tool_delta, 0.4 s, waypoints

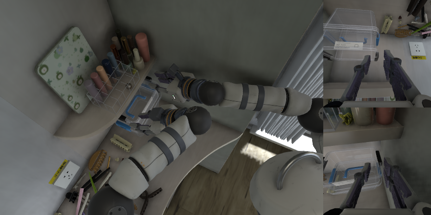R -69 662 449, -68 50 53, 62 0 79, 31. L -120 664 302, -71 64 30, -39 0 -92, 32. Camera 1623, -7 88 47, 100 8 0

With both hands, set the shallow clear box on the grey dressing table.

R500501501 L486500541501501501500
